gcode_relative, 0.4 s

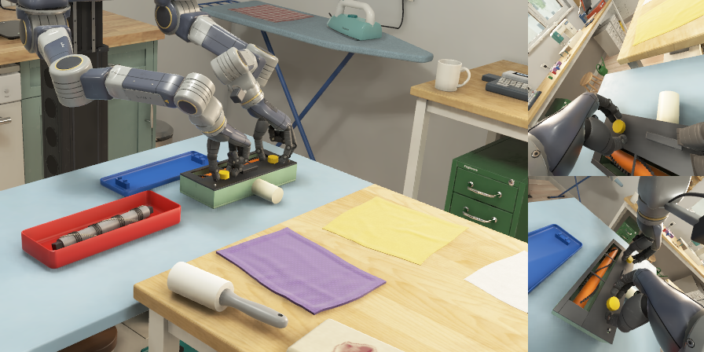R 627 -90 64, 0 1 -100, -5 100 1, 31, tips 15 24 124, 23 70 125, 6 70 125, -10 40 66, -22 39 60. L 623 67 67, 0 0 -100, -73 -68 0, 31, tips 15 -24 125, 24 -70 125, 7 -70 126, -10 -40 66, -22 -39 59. Base. Camera 1862 -1255 768, -64 67 -38, 70 71 7

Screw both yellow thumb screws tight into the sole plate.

T1 G91 G1 X-0.2 Y0.6 Z0.5 A0.1 B0.1 C1.5 S31.7
T2 G91 G1 X-0.4 Y0.7 Z0.5 A-0.1 B-0.1 C1.7 S31.1
